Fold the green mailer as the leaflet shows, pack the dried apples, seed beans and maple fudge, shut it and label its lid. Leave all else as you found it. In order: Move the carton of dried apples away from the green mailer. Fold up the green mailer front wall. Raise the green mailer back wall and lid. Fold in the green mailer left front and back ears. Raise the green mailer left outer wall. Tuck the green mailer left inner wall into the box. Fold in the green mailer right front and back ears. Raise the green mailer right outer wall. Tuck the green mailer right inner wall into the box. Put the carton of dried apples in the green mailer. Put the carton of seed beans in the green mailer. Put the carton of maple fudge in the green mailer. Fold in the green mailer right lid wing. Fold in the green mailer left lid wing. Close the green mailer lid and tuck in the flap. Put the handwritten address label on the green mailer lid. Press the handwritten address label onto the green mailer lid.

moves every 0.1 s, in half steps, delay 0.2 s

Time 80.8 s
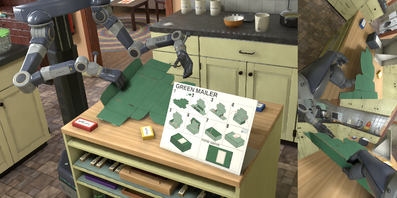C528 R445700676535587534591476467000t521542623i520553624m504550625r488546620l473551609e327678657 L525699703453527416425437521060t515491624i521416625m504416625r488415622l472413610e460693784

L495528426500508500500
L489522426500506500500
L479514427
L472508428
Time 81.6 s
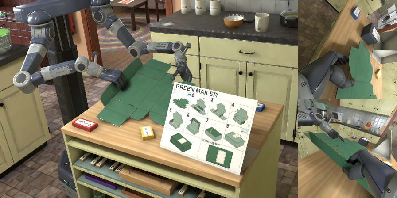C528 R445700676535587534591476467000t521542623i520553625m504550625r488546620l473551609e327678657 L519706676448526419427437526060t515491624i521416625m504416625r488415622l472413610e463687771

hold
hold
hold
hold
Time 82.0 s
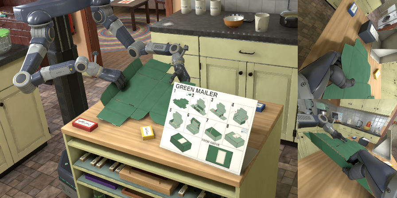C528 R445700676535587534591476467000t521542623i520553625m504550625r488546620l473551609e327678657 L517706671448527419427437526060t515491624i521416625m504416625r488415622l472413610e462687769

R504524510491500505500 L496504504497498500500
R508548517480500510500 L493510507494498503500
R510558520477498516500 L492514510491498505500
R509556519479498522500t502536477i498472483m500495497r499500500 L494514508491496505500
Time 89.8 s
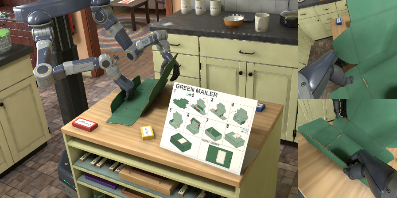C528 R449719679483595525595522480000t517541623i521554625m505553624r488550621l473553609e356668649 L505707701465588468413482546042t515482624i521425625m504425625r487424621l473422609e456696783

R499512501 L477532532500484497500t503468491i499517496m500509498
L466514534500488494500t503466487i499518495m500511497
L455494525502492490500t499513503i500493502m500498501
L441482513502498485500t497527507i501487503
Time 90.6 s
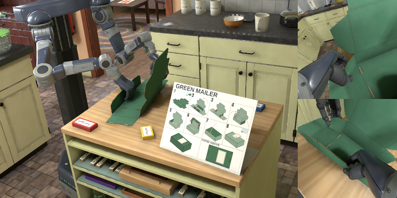C528 R449719679484596525595521480000t516541623i521554625m504553624r488550621l473553609e356668649 L490708707481592466407495536040t514481625i521423626m504428625r487427621l473425609e440705788

L470500449502500485500i500503500
L487500474499500493500i500504499
L481492503i500503499
L459476526497502503500i501503499
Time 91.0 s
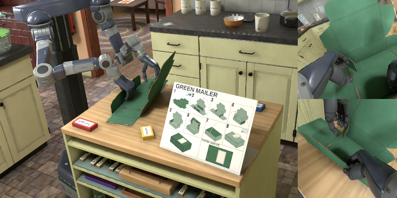C528 R449719679484595525596521480000t516541623i521554625m504552624r487550621l473553609e357668650 L482707697494594467407506536039t515480624i521424626m504428625r487427621l473425609e440705786

L457464548494502505500
L474464570488500508500
L478474577485500511500i499501500
L463492572485502508500
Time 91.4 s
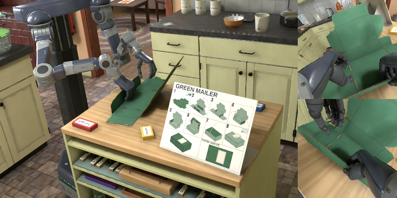C528 R449719679484595525596521480000t516541623i521554625m504552624r487550621l473553609e357668650 L475702704491593464407506537037t515480624i522427625m504428625r487427621l473425609e435706788

L454512556490502504500
Rt503539476i498477487 L459530538496500501500
L474544521497500500500
L490556509
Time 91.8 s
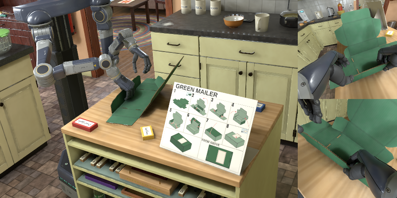C528 R449719679484595525596521480000t516541623i521554625m504553624r487550621l473553609e357668649 L467701717487588455407505537037t515480624i521428625m504428625r487427621l473425609e415709796

L517546498501500501500
L549520485506500500500
L565502470508500500500
Rt502539477r501494497 L560496453510500502500
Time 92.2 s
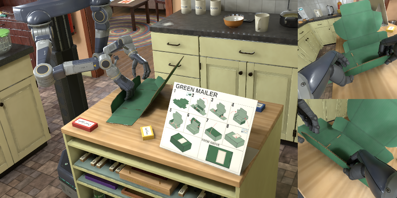C528 R449719679484596525596521480000t516541623i521554624m504552624r487550621l473553609e357668650 L467711718487588455407505537037t515480624i521428625m504428625r487427621l473425609e401708799

L542496440513498505500t500498500
L520498427512498508500t501497500
L496500425515500511500t501496500
L472504428516502515500
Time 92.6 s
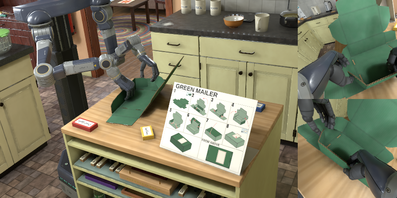C528 R449719679484596525595522480000t516541623i521554624m504552624r487549621l473553609e357668650 L479711707485592463407499537038t514481624i521428625m504428625r487427621l473425609e425709793

Rt501538477i498475487r501498499 L452510438518502519500t502499500m500496501
L437514455519502524500m500493501e545474451
L445510472515502519500t503502500m500495501
L472502490508502509500
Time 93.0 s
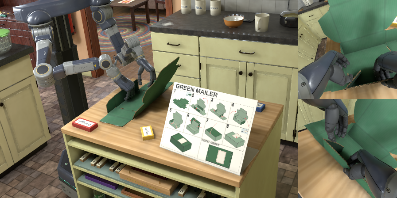C528 R449719679484596525595521479000t516542623i521555625m503552624r488547620l473553609e357668650 L472712694474593475408484536033t514476624i521428625m504429625r487427621l473425609e442703782

L493488501501502501500t502506500m500501500
L508466506496500496500t501507501
L517448506493500493500t500506501
L520440507493500493500
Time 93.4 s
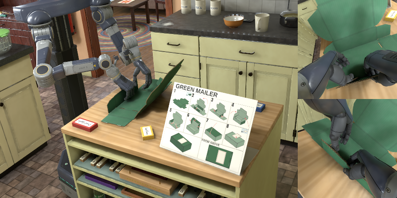C528 R449719679484596525595521479000t516541623i521555625m503552624r488547620l473553609e356668649 L467710691468593479410477536035t517477624i521428625m504426625r487427621l473425609e447700776

L517454506496500496500t499502500
L508478503t499499500
Lt499498500
Rt500538477i498474486r500499500
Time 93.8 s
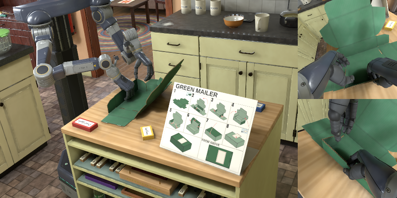C528 R449719679484596525595521479000t516541623i521555625m503552624r488547620l473553609e356668649 L471700692472593476409482536039t516481625i521428625m504427625r487427621l473425609e450698774

hold
hold
hold
L501502501
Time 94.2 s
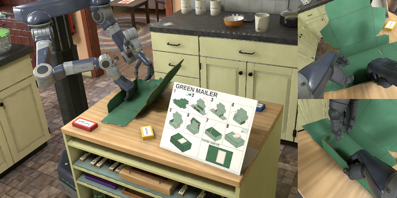C528 R449719679484596525595521479000t516541623i521555625m503552624r488548620l473553609e356668649 L471700692472593476409482536037t515479625i521428625m504427625r487427621l473425609e451698774

hold
hold
hold
L527490538481496491500t500508500i500491501m500492500r500491500l500492500
L552480575464494481500t500517500i500483501m500484500r500484500l500486500
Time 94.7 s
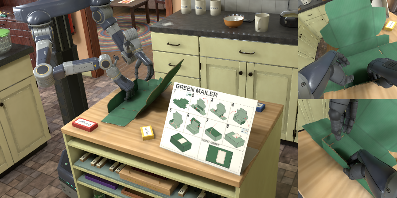C528 R449719679484596525595521479000t516541623i521555625m503552624r488548620l473553609e356668649 L471700692472593476409482536037t515479625i521428625m504427625r487427621l473425609e450698774

L560476592457492480500t500524500i500476500m500478500r500480501l500481497
Rt499538477m501490495 L558478590456492478500t500521500i500480500m500479500r500482500l500485496
L555488587457488480500r500487500l500490496
L553498587457484482500r500492499l499494497
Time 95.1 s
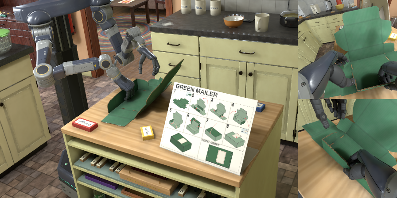C528 R449719679484596525595521479000t516541623i521555625m503552624r488548620l473553609e356668649 L480697704483588456406500535068t515495625i521411626m504412626r487412622l473410609e438705788

L550508587458480487500
Rt499538477m502490494r499500500 L547516587458476490500
L544522587457474491500
L543526585457474491500
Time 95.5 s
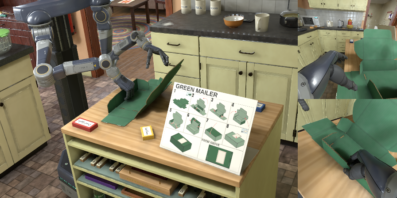C528 R449719679484596525595521479000t516541623i521555625m502551624r488548620l473553609e357668649 L493695722500570429405521521093t515507625i521399626m504399626r487399622l473402606e410709795

Ri498474485r500502501 L538538571464478493500
L529554552473482495500
L514576528485490495500e479494486
Rt498538477m503490494r501497498 L501592504
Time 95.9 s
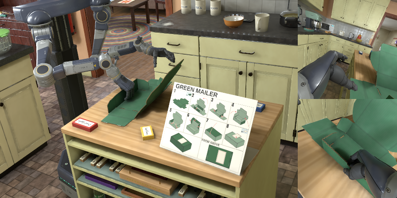C528 R449719679484596525595521479000t516541623i521555624m502551624r487549621l473553609e357668650 L503702741520543412405530493093t515507625i521399626m504399626r487398621l473402606e393706792

L492586488
L487568480500500500500
Rm501491495r501497499 L482538468
L478514461
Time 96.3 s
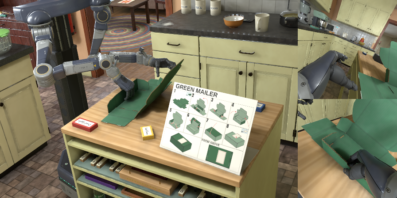C528 R449719679484596525595521479000t516541623i521554624m504552624r488548620l473553609e357668649 L504718742523538411406531489093t515507625i521399626m504399626r487398621l473402606e391706790

L484500474
L493498490
hold
hold
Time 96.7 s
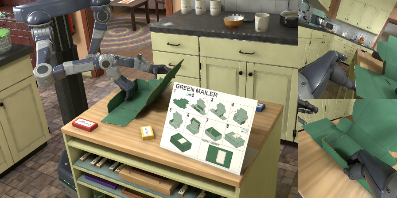C528 R449719679484596525595521479000t516541623i521555624m503552624r488547620l473553609e357668649 L501723735524539411406531489093t515507625i521399626m504399626r487398621l473402606e389705791

Lt500501500
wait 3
Lt501500500
hold
hold
L500480497
L499462493
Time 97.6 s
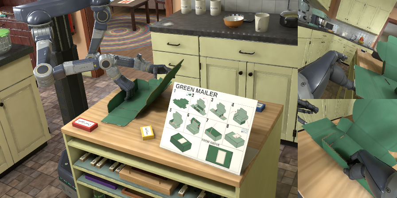C528 R449719679484596525595521479000t516541623i521554624m503552624r488547620l473553609e357668649 L500723735523539411406531489093t514507624i521399626m504399626r487398621l473402606e389705791

L495452486
L490448477501500501500
L489450470501502504500t502501500
Rt497537477i498474485r500497498 L488456463500504508500
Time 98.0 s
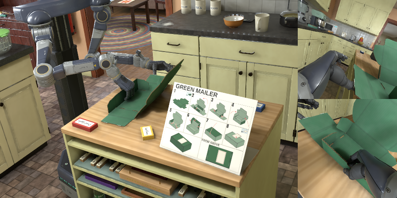C528 R449719679484596525595521479000t516541623i521554624m503552624r488547620l473553609e357668649 L500715732523539411406531489094t514507624i521399626m504399626r487398621l473402606e388705792

L488460454501506513500
L489466453504506516500
L494484454502512517500
L498500456498520515500t502499500
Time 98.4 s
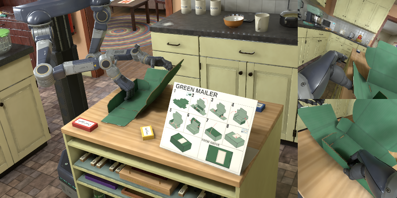C528 R449719679484596525595521479000t515541623i520554624m503551624r488547620l473553609e357668649 L497705724517541411403524493094t515508624i521399626m504399626r487398621l473402606e390705793

L501508456497524514500
L499510455497524514500
L499512455495524515500
L499512457497524514500
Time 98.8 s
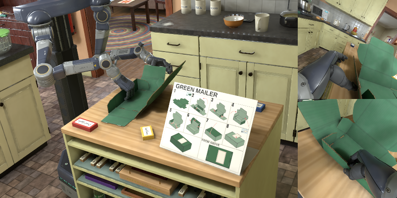C528 R449719679484596525595521479000t515541623i520554624m503551624r488547620l473553609e357668649 L496705714498542409401513508094t515507624i521399626m504399626r487398621l473402606e401708794

L500508473500516508500
L499506490500504503500
L497502497
Lt500498501
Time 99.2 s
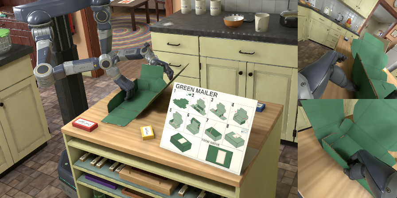C528 R449719679484596525595521479000t515541623i520554624m503551624r488547620l473553609e357668650 L495707707481539410403505522095t516509624i521399626m504399626r487398621l473402606e413709795

L500500497500500500500
R494514503 L509506483497510503500
R494516503 L518512467494522508500
L525516459494526508500
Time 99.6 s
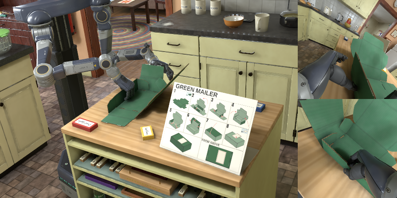C528 R449719679484596525595521479000t515541623i520554624m503551624r488547620l473553609e357668650 L495707706481539410403505523095t515508624i521399626m504399626r487398621l473402606e413709795

L527514456494526508500t501497501e596484504
Rt507541474i499478489r501498499 L539510454497528508500
L550504451498530507500
L539496454497532506500t502497501
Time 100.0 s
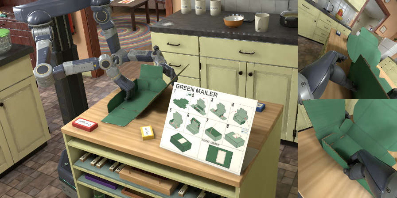C528 R449719679484596525595521479000t516541623i520554624m503551623r488547620l473553609e356668650 L502711696457532416411499545094t514508624i521399626m504399626r487398621l473402606e438706796

R496516504 L520496463496532504500t503496500
L501496472497532503500
L490496480497528503500
L481496491499522501500t503497501
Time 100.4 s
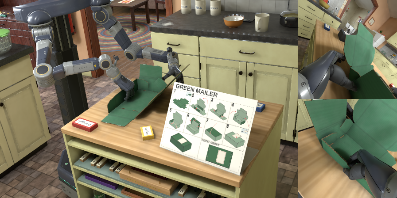C528 R449719679484596525595521479000t517541623i521554624m503551623r488547620l473553609e356668650 L506710688438529427424498564094t514508624i521399626m504399626r487398621l473402606e454698790

L472498502500514500500t504498501
L457502512497508500500
L445504523494502500500t503501500i500500499
L439502528493496498500
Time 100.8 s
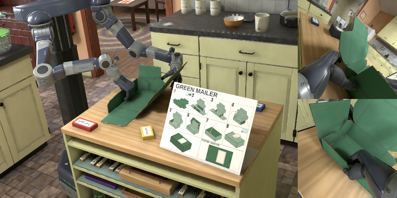C528 R449719679484596525595521479000t517541623i521554624m503551623r488547620l473553609e356668650 L501709687427528437434499575091t515505624i521399626m504399626r487398621l473402605e460693786

L442502528492492494500t502502500i501499499
L454500521489490491500i501497498
L466500510489490491500t501501500i501497498
L473500492495488494500i500496497e463514510
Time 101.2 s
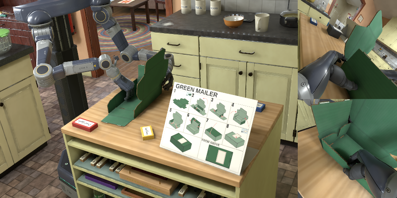C528 R449719679484596525595521479000t517541623i521555624m503551623r488547620l473553609e356668650 L490710693430526433432506573092t516507624i521401626m504399626r487398621l472402605e447702792

L478500479499488499500i500495497
L485502481500492500500i500495496
Lt502498501i500499500
L484506485t503496502i500502502
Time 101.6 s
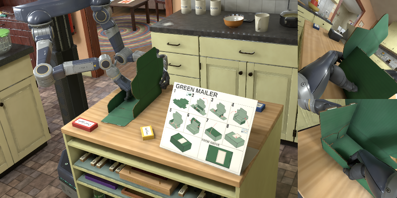C528 R449719679484596525595521479000t517541623i521554624m503551623r488547620l473553609e356668650 L487709693437526427426511567096t514510623i521396623m504399626r487398621l472401605e439705794

hold
L484506488500494500500t504497501i500500501m500497500r500497500l500496498
L486506494501480499500
L489506502503462497500
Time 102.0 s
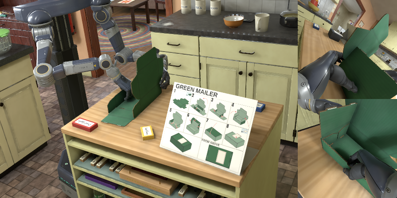C528 R449719679484596525595522479000t517541623i521554624m503551623r488547620l473553609e356668650 L487709692437526427427511567096t513511623i521398625m504398626r487398621l472401605e439705794

L488504508500454497500
L485504508500452497500t504496502
L488504508500450497500
L487504509502450496500t505496502
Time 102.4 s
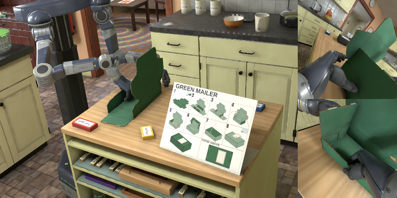C528 R449719678484596525595522479000t517541623i521554624m503551623r488547620l473553609e356668649 L489709695457527414413511547096t513511623i521396625m504396626r487395621l472397603e427708795

L484504509502452496500t506496502
L483504505500454497500t506495502
L485504495499470499500
L488504490t506499501
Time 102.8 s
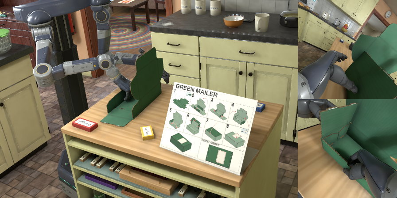C528 R449719678484596524595521479000t517541623i521554624m503551623r489547620l473553609e356668649 L489709700492529405402513513096t514508624i521396625m504396626r487395621l472397603e404709796

Lt508502500
L491506490500496500500t508503500
Lt508504500
Lt508505499
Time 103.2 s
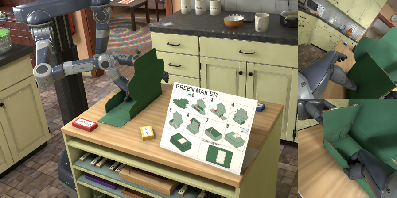C528 R449719678484596524595521478000t517541623i521554624m503551623r489546619l473553609e356668649 L489708700496529404401514509095t513506625i521396625m504396626r487395621l472397603e402708796

Lt505499500i500504501m500503500r500505500l500503502
L486504488500498497500t503491500i500512501m500511500r500513500l500509504
L482502486503496492500t502491500i500512500m500511500l500509504
L482502486505496490500t502491499i500509499m500511499r500512500l500507503
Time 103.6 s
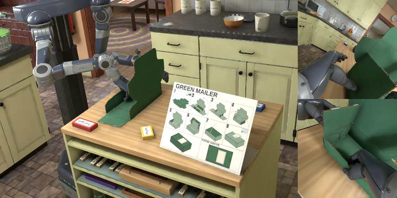C528 R449719678484596524595521478000t517541623i521555624m503551623r489546619l473553609e356668649 L489708700497529404401515508092t513505625i521399626m504397626r487398621l472399604e402708796

L485502489505496490500t503490500i500509499m500512500r500512500l500509502
L486502491503496489500t503488500i500511500m500512500r500512500l500510502
L486500494503496489500t504494500i500505500m500510500r500505500l500508501
L487500495503496489500t504496500i500505500m500505500r500503500l500505500
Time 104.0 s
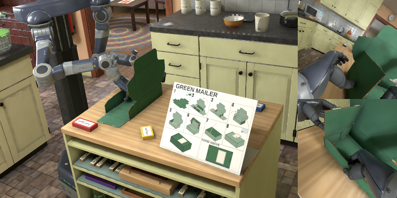C528 R449719677485596524595521478000t517541623i521555624m503551623r489546619l473553609e356668649 L487708700500533406403522508064t511492624i521414625m504413625r487415621l473412609e400708796

L489500497503496489500t504497501m500501500
L487500495505498490500t505483498i500511499m500504499
L487500495506498489500t506470493i499518497m500509498r500501500
L490500495505498487500t504504501i500499500m500501500
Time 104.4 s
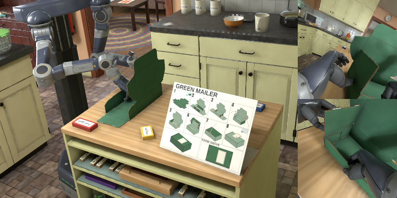C528 R449719677485596525595521478000t517542623i521555624m503551623r489546619l473553609e356668649 L485707699504536407405530507048t511484624i521421625m504420625r487420621l473419609e397707797

L492500500503498489500t502517503i500492501m500497501
L491500502505498490500t501527504
L487500498505500490500t502523502
L485502495505500490500t503522501
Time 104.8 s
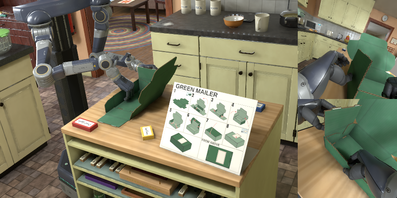C528 R449719678485596525595521478000t518541623i521555624m503551623r489546619l473553609e356668650 L483707699509539408408538507036t514474623i521423625m504422625r487420621l473419609e396707798

L483504494505500490500t504522501
L482504492505502490500t505522500
L481504491505502490500t506521500
L481504491505502490500t507522500
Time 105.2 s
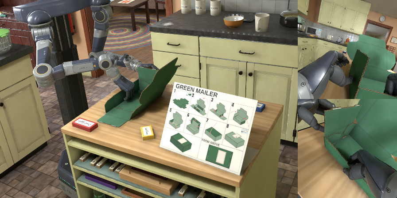C528 R449719678484596525595521478000t518541623i521555624m503551623r489546619l473553609e356668650 L483706700514541410411545507044t512480624i521422625m504421625r487421621l473419609e395706799

L482504489505502490500t509522500
hold
Lt511521500
hold
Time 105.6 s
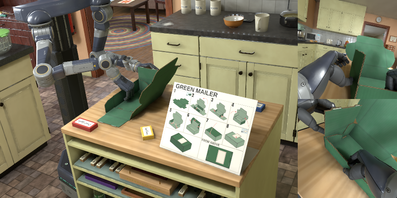C528 R449719678484596524595521478000t518541623i521555624m503551623r489546619l473553609e356668649 L482706700518543412415552508047t511483624i521422625m504421625r487421621l473419609e396706802

Lt512521500
Lt513520500
hold
Lt514519499
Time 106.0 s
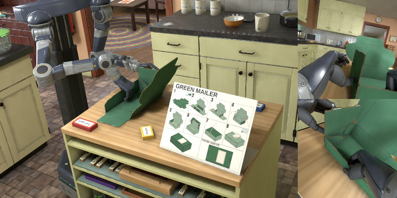C528 R449719678484596524595521478000t518541623i521555624m503551623r489546619l473553609e356668649 L482706701518543412415552508048t512484624i521422625m504421625r487421621l473419609e396706802

hold
Lt515524498i500495500m500495500r500495500l500495500e496500496
L489504485497506508500t516534495i500486500m500487500r500487500l500488499
L496504487497508514500t517543492i500479500m500479500r500480500l499482495
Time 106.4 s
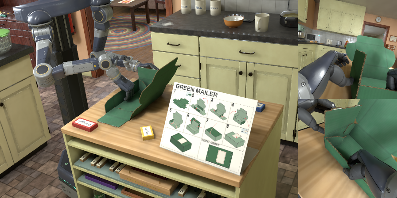C528 R449719678484596524595521478000t518541623i521555624m503551623r489546619l473553609e356668649 L482706701518543412415553508050t513485624i521421625m504420625r487420622l473417609e395706802

L502504487498510518500t518539490i500486500m500483500r500483500e504504475
L502506487499510520500t517532490i500491500e510504478
L503506489498508518500e518504487
L506506492496508520500t517513494e520504492
